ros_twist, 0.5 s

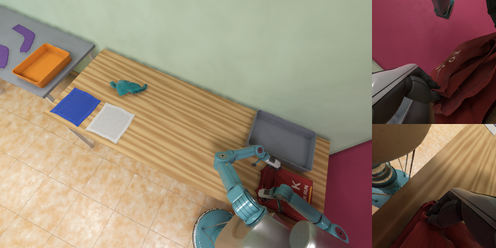R 301 99 61, 17 -47 -87, -30 82 -50, 0, tips 14 40 125, 22 49 125, 5 50 125. L 503 173 63, 19 -47 -86, -32 80 -51, 0, tips 16 -38 125, 23 -53 126, 7 -52 127. Base. Camera -213 437 1296, 35 28 -90, 74 -66 8

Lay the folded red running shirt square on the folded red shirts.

right_twist: {linear: {x: -0.007, y: 0.015, z: 0.001}, angular: {x: 0.00, y: 0.00, z: 0.00}}
right_gripper: {position: 0.000}
right_thumb: {thumb_x: 0.000, thumb_y: 0.000, thumb_z: 0.000}
right_index: {index_x: 0.000, index_y: 0.000, index_z: 0.000}
right_middle: {middle_x: 0.000, middle_y: 0.000, middle_z: 0.000}
left_twist: {linear: {x: -0.008, y: 0.019, z: 0.001}, angular: {x: -0.06, y: -0.02, z: -0.01}}
left_gripper: {position: 0.000}
left_thumb: {thumb_x: 0.000, thumb_y: 0.000, thumb_z: 0.000}
left_index: {index_x: 0.000, index_y: 0.000, index_z: 0.000}
left_middle: {middle_x: 0.000, middle_y: 0.000, middle_z: 0.000}
cmd_vel: {linear: {x: 0.000, y: 0.000}, angular: {z: 0.000}}
